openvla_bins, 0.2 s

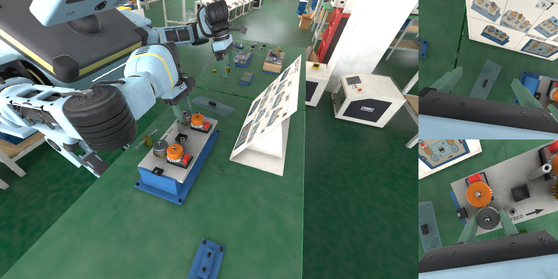R -89 -89 682, 21 78 59, -47 61 -64, 46. L 83 -302 802, 27 77 58, -35 64 -68, 110. Base. Camera 533, 2 -72 -69

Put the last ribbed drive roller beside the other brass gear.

128 128 128 127 128 128 73 128 128 128 128 128 128 255 128 128 128
